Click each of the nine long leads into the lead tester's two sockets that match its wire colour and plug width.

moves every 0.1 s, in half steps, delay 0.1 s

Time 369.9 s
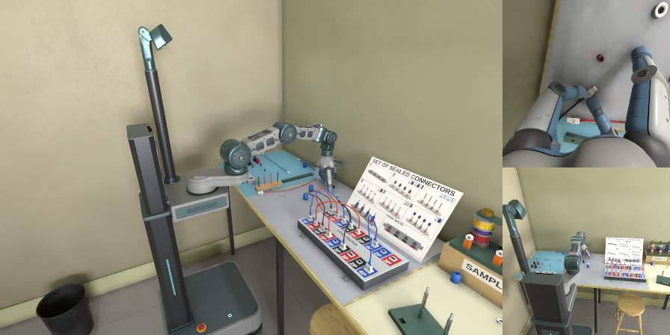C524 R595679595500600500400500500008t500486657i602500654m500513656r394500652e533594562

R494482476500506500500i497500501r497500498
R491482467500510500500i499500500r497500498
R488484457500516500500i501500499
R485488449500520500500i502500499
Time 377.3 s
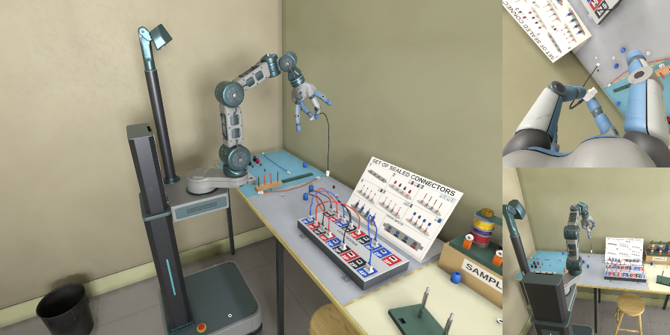C524 R564576542543590504459516590007t500487656i597500656m500513656r398500654e474542524

R495514474498504506500
hold
hold
hold
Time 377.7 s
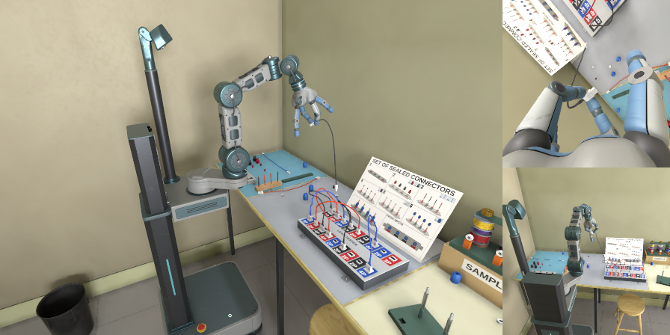C524 R564578539541591502460515591007t500487656i597500656m500513656r399500654e474542523

hold
hold
hold
hold
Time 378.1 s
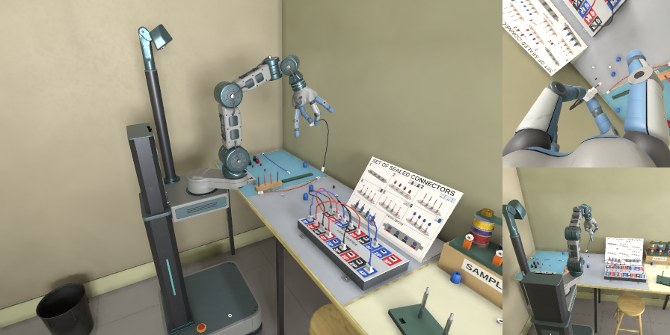C524 R564578539541591502460516590007t500487656i597500656m500513656r399500654e474542523

hold
R482542474499502513500
R463586450496504526500
R442604437498504533500
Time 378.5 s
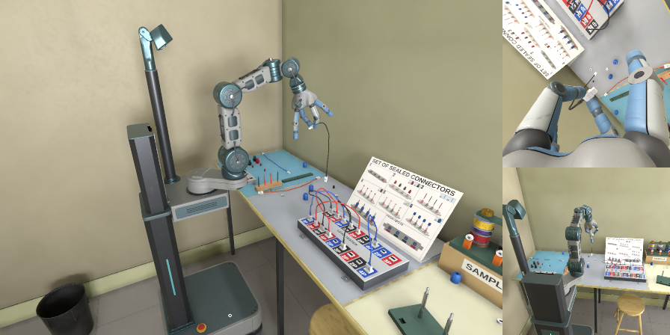C524 R560587533532595500460513591007t500487656i597500656m500513656r399500654e473542518

R429602450500502534500
R420598457500502534500
R418596458501500532500
R421600461503500527500
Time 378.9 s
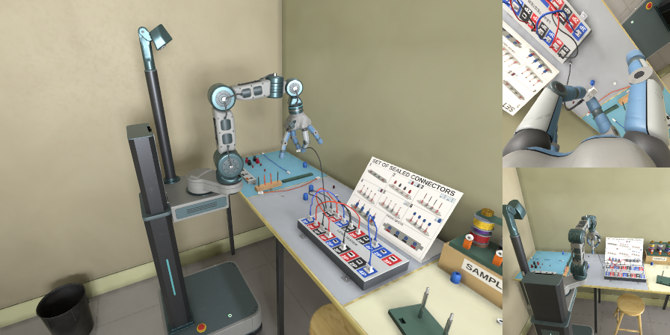C524 R544608524509600499460505591007t500487656i597500656m500513656r399500654e468542509

R422602464504500519500
R425606467502500511500
R430610469500500504500
R434614471
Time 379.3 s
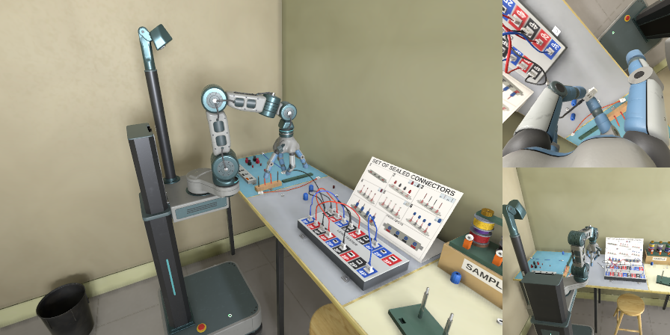C524 R528631517500600500459500591007t500487656i597500656m500513656r399500654e461542504

R436616471e493498474
R439616470e509498469
R439614470e524502475
R447606476501500498500e535508486
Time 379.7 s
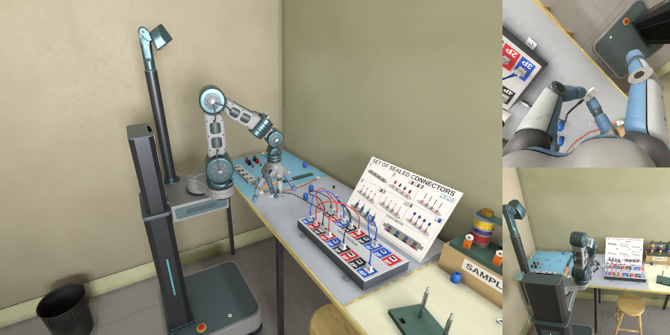C524 R514656511500600500459500591007t500487656i597500656m500513656r399500654e463542499

R456594481e541514492
R465578485e537518497
R475562488501500496500e530524499
R483546494e521516501
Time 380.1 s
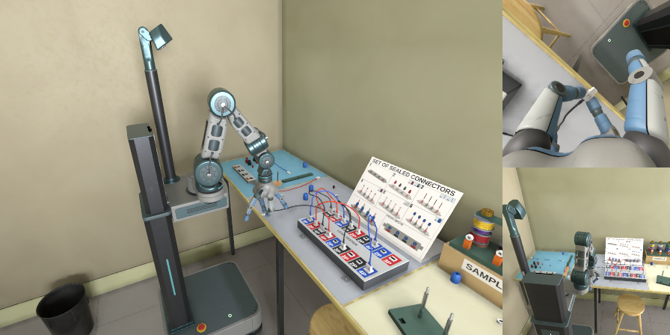C524 R507674507501600501459500591007t500487656i597500656m500513656r399500654e471546499

R487532495e515512501
R491520496501500496500e500510496
R489514494503500493500
R491514495504500489500
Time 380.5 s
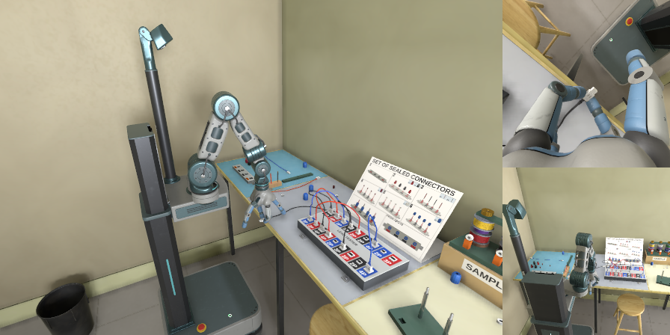C524 R504679506504600502459500591007t500487656i597500656m500513656r399500654e472548498

R496514499504500489500
R498508499503500493500
hold
hold
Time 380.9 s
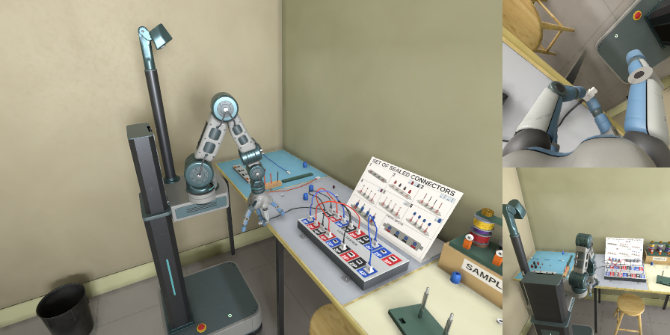C524 R504681506510599504459500591007t500487656i597500656m500513656r399500654e472549498

hold
hold
hold
hold
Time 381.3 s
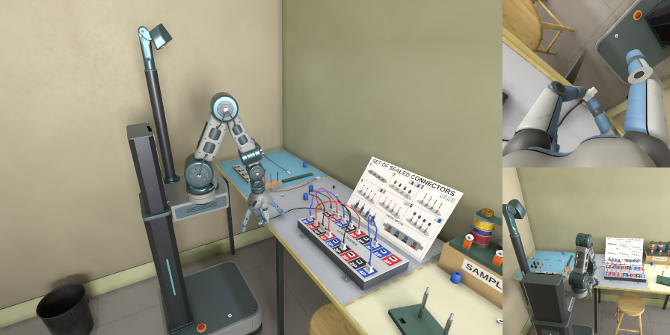C524 R504681506510599504459500591007t500487656i597500656m500513656r399500654e472549498

R502506501503500497500t500507497m500487493e491506496
R501512503505500493500t500505498m500490494
R502516501504500489500t500504499m500492496
R504518501504500489500t500503499i501500499m500493497e501512498
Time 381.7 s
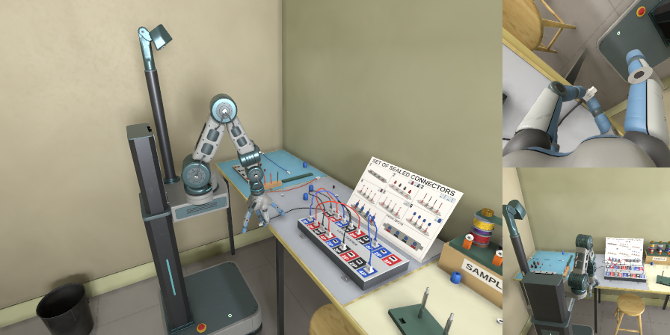C524 R504683506514599506459500591008t500486657i597500656m500513656r399500654e472551497

R504520501507500488500i504500498m500495498r498500499e498516493
R499518502507500488500i506500497m500496498r497500498e500516494
R500518500505500487500i507500496m500496498r496500497e500516496
R500516500504500489500i507500496m500497498r495500497e498516495
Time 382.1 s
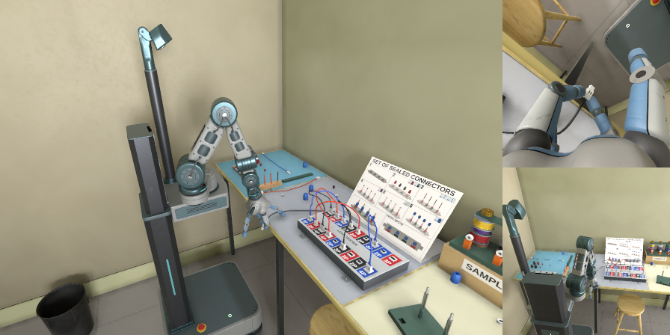C524 R505687507523597510459500591009t500486657i602500654m500513657r396500653e472554496

Rt500503499i507500496r495500497e501508496
Ri506500497m500497499r495500497
Ri505500497r496500497
R500502500501500498500
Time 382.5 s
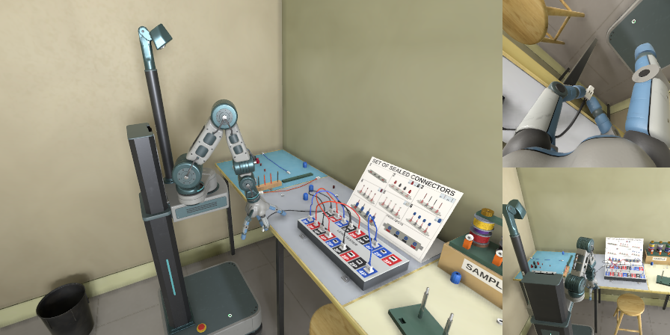C524 R505688507525596512459500591010t500486657i610500649m500514657r391500649e472555496

Ri502500498r497500498
R500500500500500500500i502500499
Ri502500499
R498496499t500507497i502500499m500489495r499500499
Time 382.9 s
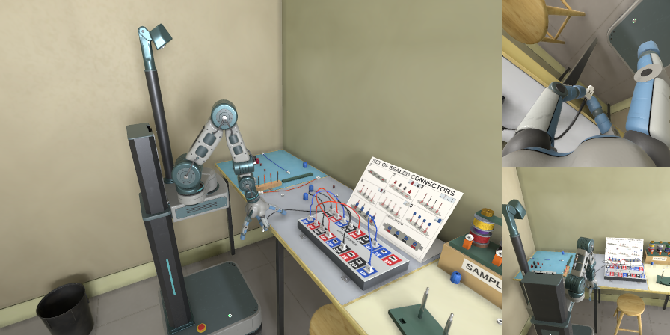C524 R505688506526596512459500591010t500486657i613500647m500514657r388500647e472555495

R497492497499500502500t500513492i499500500m500480488r501500501
R495480496497500507500t500520488i497500502m500471480r506500504e468486499
R495464496492500514500t500520488i494500504m500470480r507500505e454478504
R497442501490500520500i493500505m500470479r507500504e447470505
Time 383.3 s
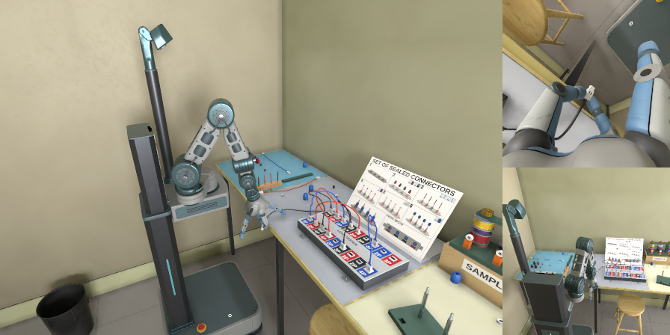C524 R504684506521597509459500591006t500488656i610500649m500513657r392500650e466553496

R505424504488500525500t500521487i493500504m500468478r505500503e454466504
R511406506488500525500m500468477r504500502e455468500
R515390510490500522500r505500502e456472496
R515380512494500517500i496500502r504500502e450476492
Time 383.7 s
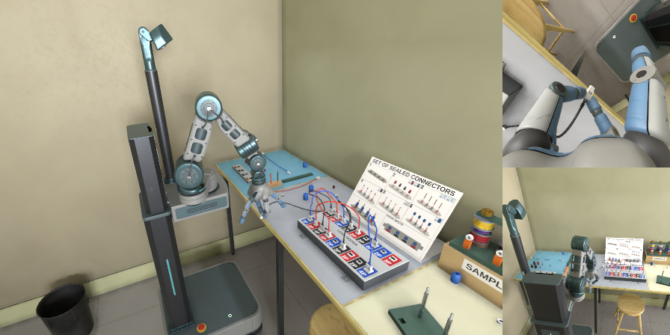C524 R505665507505600502460500591006t500488656i603500653m500513657r398500654e455546495

R512374513496500511500i495500502r504500502
R507374520497506501500
R505376532496516488500i496500502r503500501
R504382546498530478500
